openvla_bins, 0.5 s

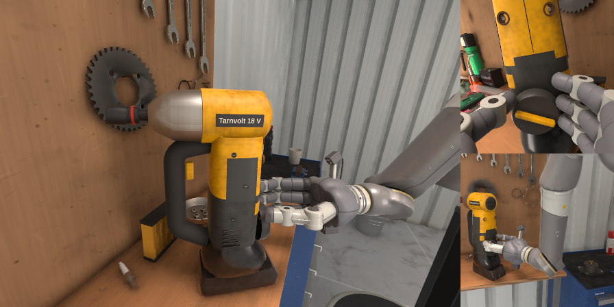R 70 101 387, -98 3 -22, -22 -8 97, 50, tips 0 -39 175, 30 26 176, 0 34 178, -30 40 178. Camera 366, 4 -95 -30

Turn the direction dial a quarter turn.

129 129 122 192 125 142 58 128 128 128 128 128 128 128 128 128 128 128 128
